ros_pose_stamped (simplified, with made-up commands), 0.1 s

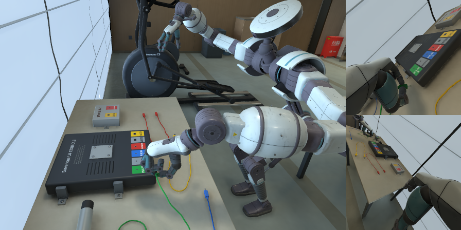R 603 -382 290, 0 0 -100, 87 50 0, 119, tips 21 -14 152, 30 130 154, 6 130 154. L 846 547 96, 17 7 -98, -94 31 -14, 0, tips 24 -43 133, 27 -70 136, 9 -56 78. Base. Camera 947 1106 635, -22 -85 -48, -97 22 5
right_pose: {position: {x: 0.6032, y: -0.3824, z: 0.2904}, orientation: {x: 0.501, y: 0.865, z: 0.000, w: 0.001}}
right_gripper: {position: 0.1190}
right_thumb: {thumb_x: 0.0213, thumb_y: -0.0137, thumb_z: 0.1519}
right_index: {index_x: 0.0299, index_y: 0.1296, index_z: 0.1536}
right_middle: {middle_x: 0.0058, middle_y: 0.1303, middle_z: 0.1545}
left_pose: {position: {x: 0.8461, y: 0.5466, z: 0.0956}, orientation: {x: -0.586, y: 0.805, z: -0.023, w: 0.090}}
left_gripper: {position: 0.0000}
left_thumb: {thumb_x: 0.0244, thumb_y: -0.0432, thumb_z: 0.1330}
left_index: {index_x: 0.0274, index_y: -0.0702, index_z: 0.1355}
left_middle: {middle_x: 0.0087, middle_y: -0.0556, middle_z: 0.0782}
base: {forward: 0.0000, left: 0.0000, turn_left: 0.000}

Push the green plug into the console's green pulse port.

right_pose: {position: {x: 0.6031, y: -0.3825, z: 0.2894}, orientation: {x: 0.501, y: 0.865, z: 0.000, w: 0.001}}
right_thumb: {thumb_x: 0.0212, thumb_y: -0.0135, thumb_z: 0.1519}
right_index: {index_x: 0.0300, index_y: 0.1295, index_z: 0.1536}
right_middle: {middle_x: 0.0057, middle_y: 0.1302, middle_z: 0.1545}
left_pose: {position: {x: 0.8625, y: 0.5265, z: 0.1056}, orientation: {x: -0.562, y: 0.806, z: 0.031, w: 0.185}}
left_thumb: {thumb_x: 0.0264, thumb_y: -0.0532, thumb_z: 0.1290}
left_index: {index_x: 0.0294, index_y: -0.0592, index_z: 0.1295}
left_middle: {middle_x: 0.0087, middle_y: -0.0556, middle_z: 0.0781}
base: {forward: 0.0001, left: 0.0002, turn_left: 0.000}
